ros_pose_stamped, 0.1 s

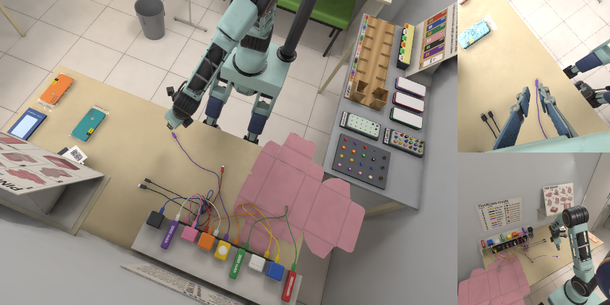R 389 -193 153, -12 -31 -94, -92 39 -1, 22. Base. Camera 819 102 1105, -38 -4 -92, -34 93 10
pose: {position: {x: 0.3893, y: -0.1926, z: 0.1531}, orientation: {x: 0.544, y: -0.822, z: 0.098, w: 0.138}}
gripper: {position: 0.0220}
base: {forward: 0.0000, left: 0.0000, turn_left: 0.000}

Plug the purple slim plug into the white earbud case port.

pose: {position: {x: 0.3793, y: -0.2102, z: 0.1041}, orientation: {x: 0.462, y: -0.870, z: 0.088, w: 0.150}}
base: {forward: -0.0001, left: -0.0001, turn_left: 0.000}
